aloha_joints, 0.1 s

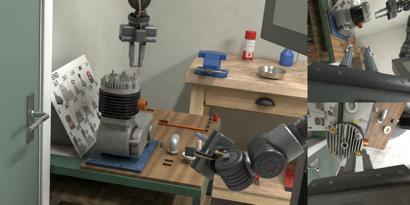R joints 106 13 -117 81 -69 19 -106, 591 -150 1155, -1 0 -100, -99 11 1, 18. L joints 55 45 -98 65 5 67 -68, 536 225 1031, 1 -100 -9, -53 -8 84, 30. Torso joints 931. Base. Camera 1110 1360 1542, -35 -89 -31, -94 34 8
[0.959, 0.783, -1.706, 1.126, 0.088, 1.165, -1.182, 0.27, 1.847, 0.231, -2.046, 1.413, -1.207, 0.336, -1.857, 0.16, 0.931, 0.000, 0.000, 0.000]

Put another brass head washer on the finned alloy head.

[0.961, 0.784, -1.708, 1.130, 0.087, 1.162, -1.182, 0.27, 1.842, 0.135, -2.074, 1.247, -1.201, 0.405, -1.967, 0.11, 0.931, 0.000, 0.000, 0.000]
